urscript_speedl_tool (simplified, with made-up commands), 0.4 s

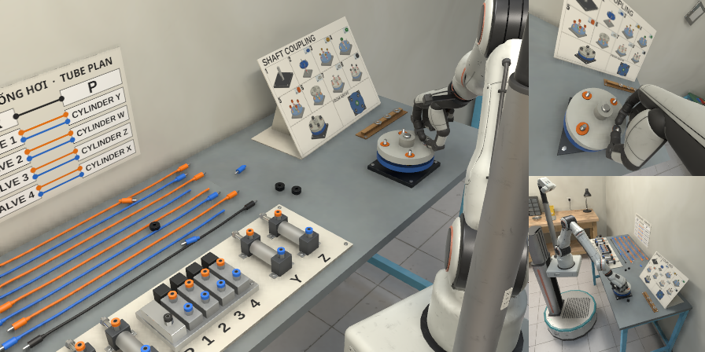R 395 807 1321, -1 100 0, -28 0 96, 6, tips 24 45 154, 26 83 156, 9 63 93, -15 60 83, -31 58 76. Base. Camera 880, -2 56 83, 100 4 0

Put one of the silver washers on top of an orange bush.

speedl(in_tool([0.000, 0.000, -0.003, 0.00, 0.00, 0.00]), a=5)
rq_move(239)
set_thumb([0.000, -0.012, 0.002])
set_index([-0.002, 0.013, 0.004])
set_middle([0.000, 0.000, 0.000])
set_ring([0.000, 0.000, 0.000])
set_little([-0.003, 0.000, 0.001])
set_base([0.000, 0.000, 0.000])
